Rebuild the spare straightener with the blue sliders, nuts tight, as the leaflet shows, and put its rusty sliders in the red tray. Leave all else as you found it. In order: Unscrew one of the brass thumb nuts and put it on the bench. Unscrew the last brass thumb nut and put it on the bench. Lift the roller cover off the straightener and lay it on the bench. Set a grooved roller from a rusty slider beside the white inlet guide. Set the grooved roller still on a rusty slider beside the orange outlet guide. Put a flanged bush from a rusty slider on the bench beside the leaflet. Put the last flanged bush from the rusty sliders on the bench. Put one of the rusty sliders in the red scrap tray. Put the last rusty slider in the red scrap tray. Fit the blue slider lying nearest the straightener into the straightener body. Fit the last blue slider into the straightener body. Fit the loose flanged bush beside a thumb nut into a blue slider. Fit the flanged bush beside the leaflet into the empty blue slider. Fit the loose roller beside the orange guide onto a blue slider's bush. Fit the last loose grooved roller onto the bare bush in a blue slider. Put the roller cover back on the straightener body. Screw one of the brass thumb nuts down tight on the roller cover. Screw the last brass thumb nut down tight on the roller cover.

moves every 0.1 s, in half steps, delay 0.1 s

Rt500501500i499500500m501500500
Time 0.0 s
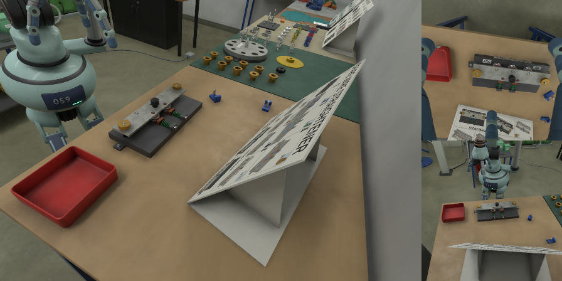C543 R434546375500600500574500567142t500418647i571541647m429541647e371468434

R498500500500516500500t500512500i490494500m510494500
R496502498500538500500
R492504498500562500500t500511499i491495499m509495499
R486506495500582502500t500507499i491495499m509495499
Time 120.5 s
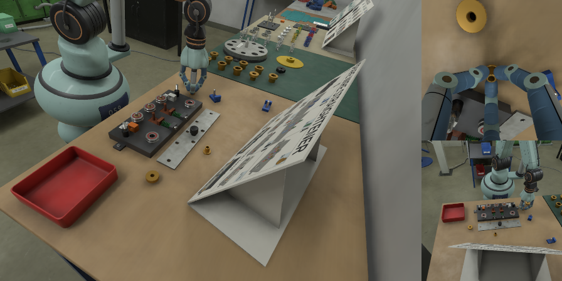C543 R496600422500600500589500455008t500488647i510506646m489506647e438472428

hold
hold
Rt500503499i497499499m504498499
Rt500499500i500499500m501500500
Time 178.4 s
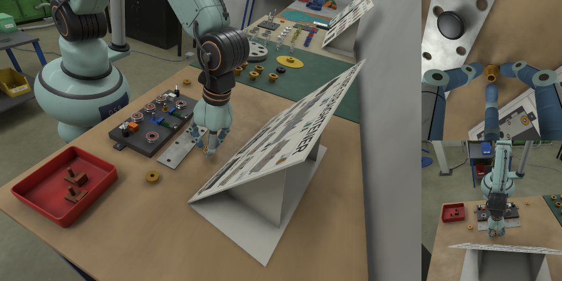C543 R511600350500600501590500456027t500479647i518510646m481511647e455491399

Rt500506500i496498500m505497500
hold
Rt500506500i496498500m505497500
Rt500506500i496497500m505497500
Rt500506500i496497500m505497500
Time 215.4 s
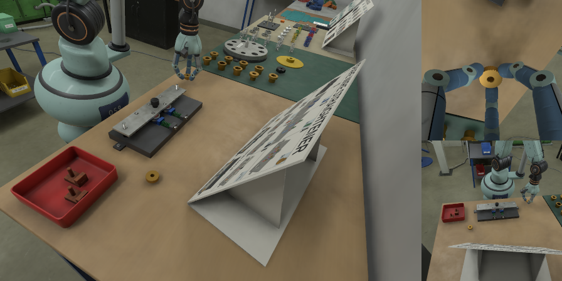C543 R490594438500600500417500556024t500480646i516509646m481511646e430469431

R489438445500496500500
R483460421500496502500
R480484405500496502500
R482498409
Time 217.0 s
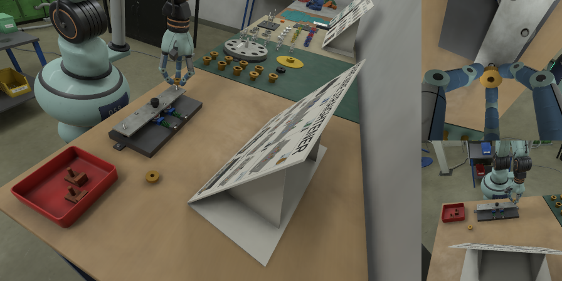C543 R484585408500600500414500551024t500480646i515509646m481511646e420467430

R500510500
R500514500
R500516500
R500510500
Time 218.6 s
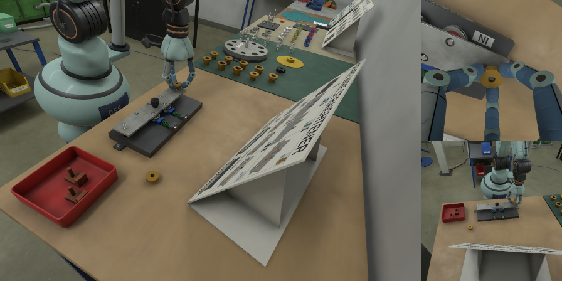C543 R483589409500600500562501579024t500481646i516510647m482512646e422467429

R502502496498610500500
R502502496500610500500
R500502496500610498500
R500502496498610500500i480493490m517487490
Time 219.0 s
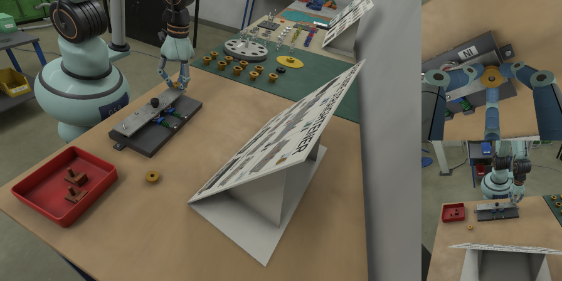C543 R484589409500600500600500507024t500481646i517510647m482511646e422467429

R500502496498612500500
R500502496500610500500
R498502496500610500500
R498502496498612500500
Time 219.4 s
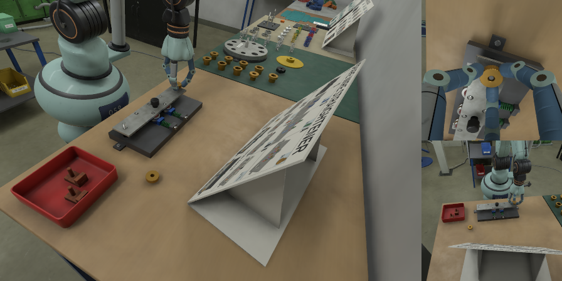C543 R484589409500600500572500431024t500480646i517510647m483511646e422467429

R498502496498612500500
R498502496500610500500
R498502498500610500500
R496502498500612500500
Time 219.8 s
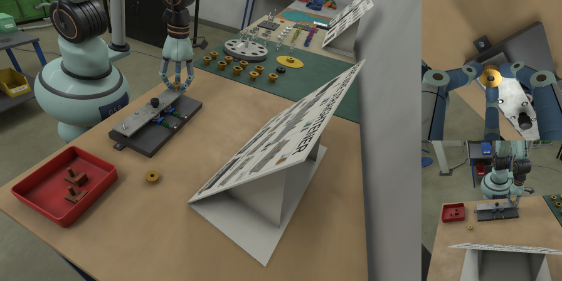C543 R484589408500600500496500400024t500480647i516510646m482511646e422467429

R496502498498610500500
R498502500498610502500
R498502500500610500500
R498502500500610500500
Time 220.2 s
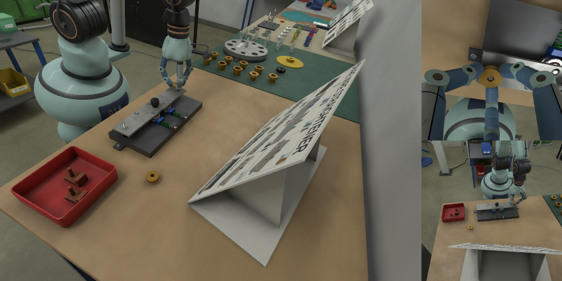C543 R484589408500600500423500436024t500480646i515510646m482511646e423467429

R498502500500610500500
R498502500498602500500
R500502500498564500500
hold
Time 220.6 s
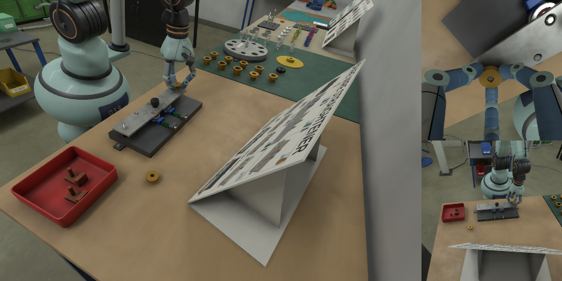C543 R484589408500600499400500507024t500480646i515510646m481511646e422467429

hold
Ri483491491
Rt500510495i487493493m513491493
Rt500504499i495498498m505497498
Rt500499500i501501500m499500500
R500502502500496502500t500497500i502502500m498501500
R500502502500488502500t500495500i504503500m496502500
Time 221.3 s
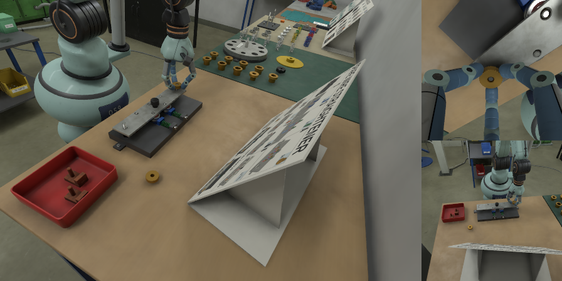C543 R484589408500600499401500512026t500479647i516510647m480511646e422467429

R500502500502452500500
R500500500502412500500m499501500
R500500500500394500500i503501500
R500500500500390500500t500499500
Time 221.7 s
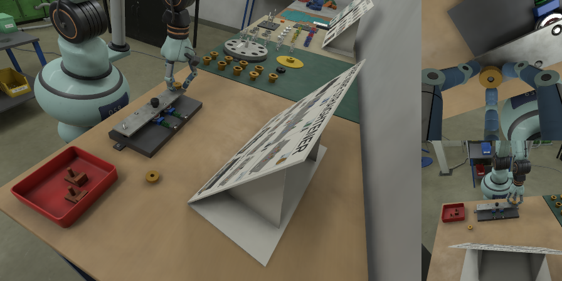C543 R484589408499600500403499476034t500475647i520513647m477513646e423467429

R500500500502390500500i503500500
R500500500502390500500
R500500498500390500500m499500500
R500500500500390500500
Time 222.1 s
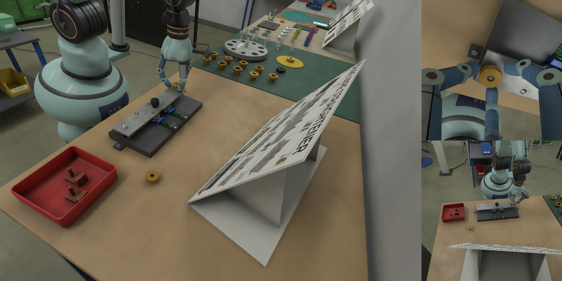C543 R484589408500600500453500412036t500474647i523513647m478513646e423467429

R500500500502390500500
R500500500502392500500
R500500500500390500500
R500500500500390500500
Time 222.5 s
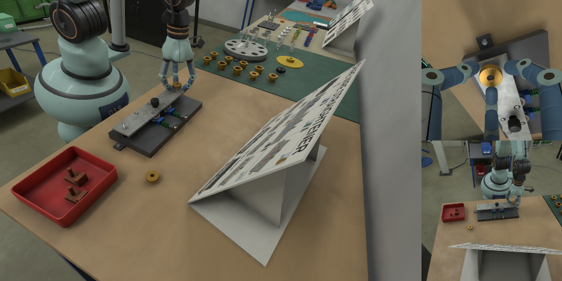C543 R484589408500600500534500406037t500474647i523513647m477513646e423467429

R500500500502390502500
R500500500502390502500
R500500500500392500500
R500500500500392500500
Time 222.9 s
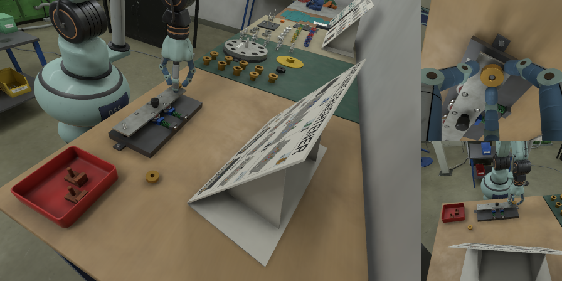C543 R484589408499600500593501462037t500474647i523513647m477513646e423467429

R500500500500390500500
R500500500502390500500
R500500500502390500500
R500500500500390500500
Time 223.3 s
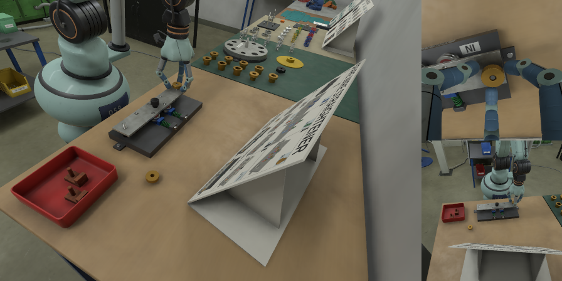C543 R484589408500600500590500543037t500474647i523513647m477513646e423467429

R500500500500392500500
R500500500500392500500
R500500500500392500500
R500500500500390500500
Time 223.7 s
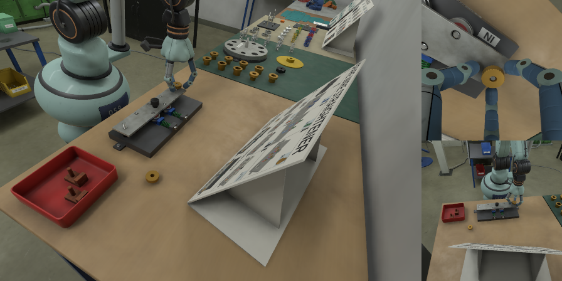C543 R484589408500600500529500596037t500474647i523513647m477513646e423467429

R500500500500390500500
R500500500500390502500
R500500500500392502500
R500500500502398500500
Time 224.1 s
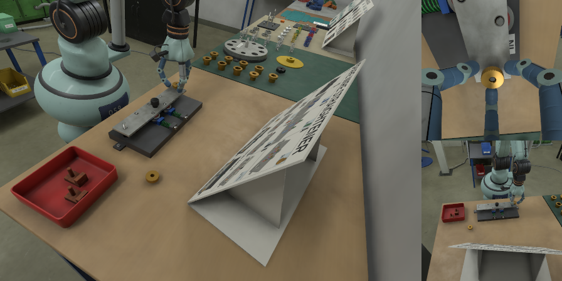C543 R484589408500600500448500586037t500474647i523513647m477513646e423467429

R500500500502438500500
R500500500500476500500
hold
hold
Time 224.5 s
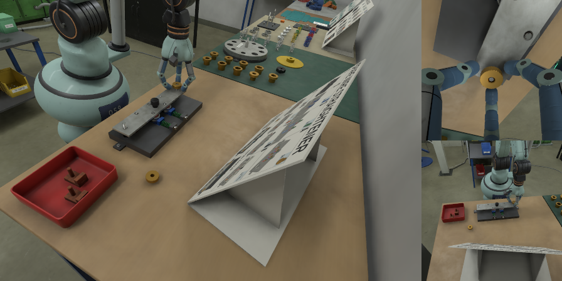C543 R484589408499600500414499551037t500474647i523513647m477513646e423467429

Rt500505500i495497500m504498500
hold
Rt500505500m504498500
Rt500505500i495497500m504498500
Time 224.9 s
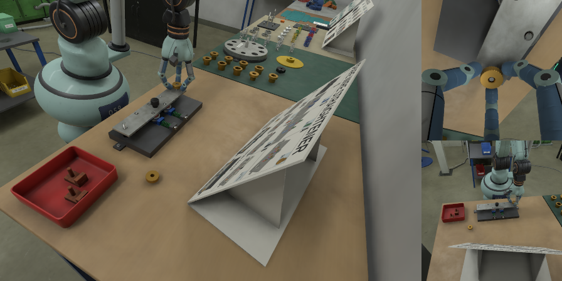C543 R484589408499600500414500551029t500478647i519511647m479512646e423467429

Rt500505500i495497500m500501500
Rt500500499i498499500
Rt500505497i493496496m507496497
Rt500510495i488493493m514492494
R500500500500508500500t500511496i488493493m514491494
R500500500500546498500
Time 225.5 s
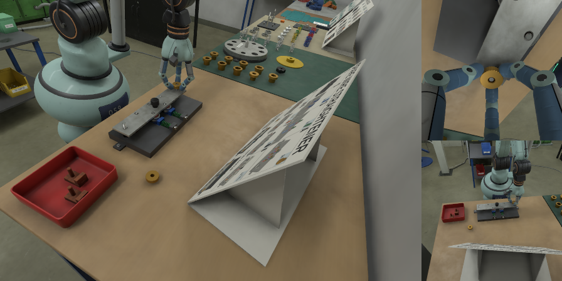C543 R484589408499600500414500551024t500480646i517509646m481511646e423467429

R500500500500588498500i488494494m512492494
R500498500500606498500i487493493
R500500500500610500500t500512495i485492492m514490493
R500500500500610500500t500513494i483491491m516489491
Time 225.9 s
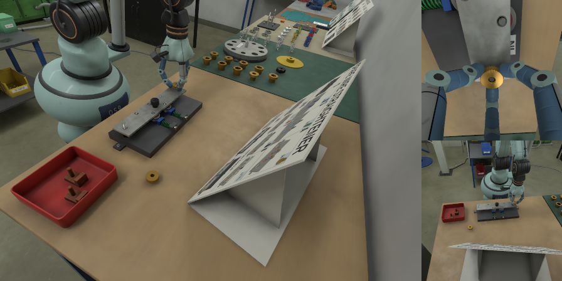C543 R483589408501600500463500593024t500481646i517509646m482511646e422467429

R500498500500610500500i482491490
R500498500500610500500t500513494m517488491
R502500498500610500500
R502500498500610500500
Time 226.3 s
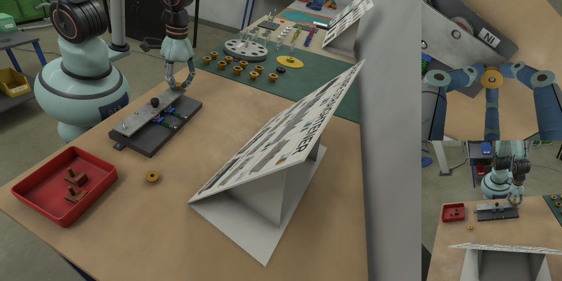C543 R483589408501600500544500590024t500481646i516510646m482511646e422467429

R502498498500610500500
R500498498500610500500
R500498498500612500500
R500498498500610500500
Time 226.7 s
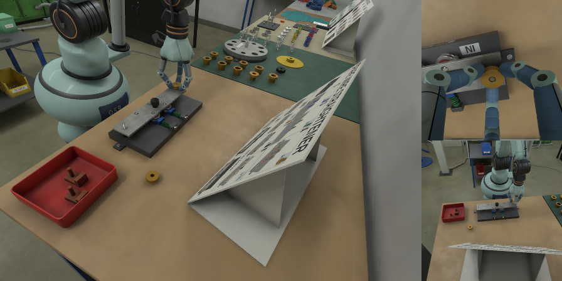C543 R483589408500600500596500527023t500481646i517510646m482511646e422467429

R500498496500610500500
R500498496500610500500
R500498496500608500500m515488491
R498498496500608500500
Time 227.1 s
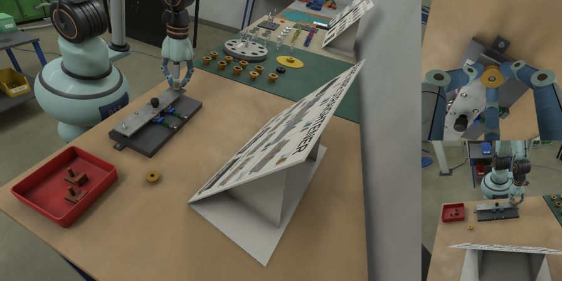C543 R484589408500600500585500447023t500481646i518509646m483511646e422467429

R498498498500610500500
R498498498500610500500
R498498498500610500500
R496498498500612500500
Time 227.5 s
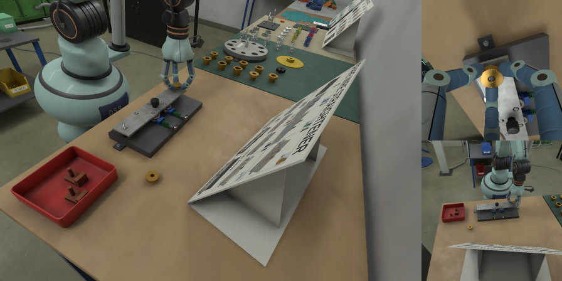C543 R484589408500600500517500401023t500480647i517509646m483510646e422467429

R496498498500610500500
R496498498500608500500
R496498498500610502500
R496498500500610502500
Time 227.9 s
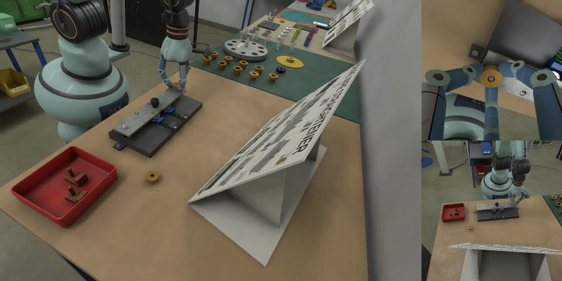C543 R484589408501600500438501421023t500480647i517508646m482510646e422467429

R498498500498610502500
R498498500498610500500
R498498500500602500500
R498498500500562500500
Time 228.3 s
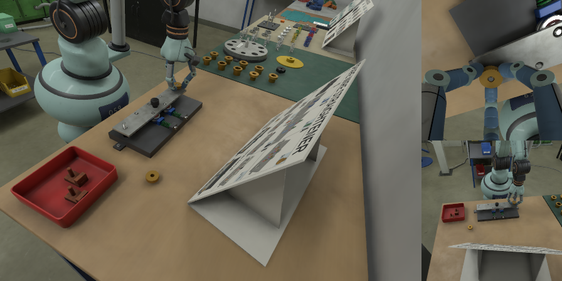C543 R484589408501600500400501493023t500480647i516509646m482509646e422467429

R498498500500522500500
hold
hold
R498498500500498500500t500508497i491496496m508495496
R498498500500496500500t500501500i500500501m501500500
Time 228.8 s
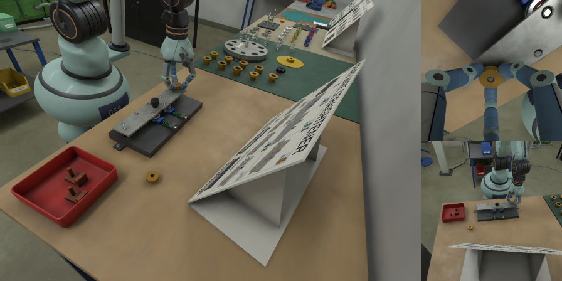C543 R484589408501600500401501512023t500480647i516509646m481509646e422467429

Rt500498500i502501500m498501500
R500498500500490502500t500496500i504502500m497502500
R500500500500452502500t500495499i506503499m496503499
R500500502500412500500i505503500m497503500
